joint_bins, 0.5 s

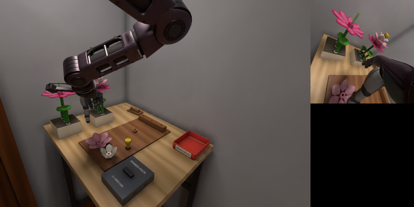R joints 67 49 -124 127 -2 -68 102, 367 -136 141, 5 -5 -100, 98 19 4, 81, tips 13 -11 103, 20 89 104, 5 89 105, -9 34 55, -18 33 50. Torso joints 823. Base. Camera -127 -368 402, 92 0 -38, 3 -100 7

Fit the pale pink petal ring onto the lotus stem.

86 125 137 87 92 146 142 255 128 128 128 128 128 128 128 128 128 128 128 128 128 128 128 128 128 128 128
